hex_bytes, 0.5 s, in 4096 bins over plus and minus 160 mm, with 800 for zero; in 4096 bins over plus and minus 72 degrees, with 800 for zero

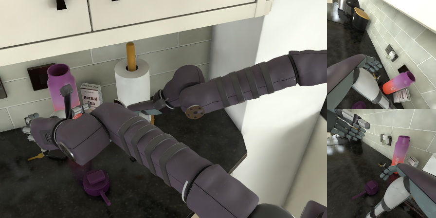R -98 774 684, -29 85 -44, -84 0 55, 104, tips 15 -18 140, 24 101 140, 6 102 141, -9 32 70, -22 32 63. L -253 628 663, 3 46 89, 97 -23 8, 114, tips 15 23 138, 21 -108 141, 4 -108 140, -13 -109 136, -28 -110 119. Camera 934, 0 68 73, 100 0 0

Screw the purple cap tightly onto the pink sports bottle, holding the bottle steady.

832B1BBBD8537A277C15D80080080080080080080080080080080080080080080062742AB5B7FE84991F000800800800800800800800800800800800800800800800
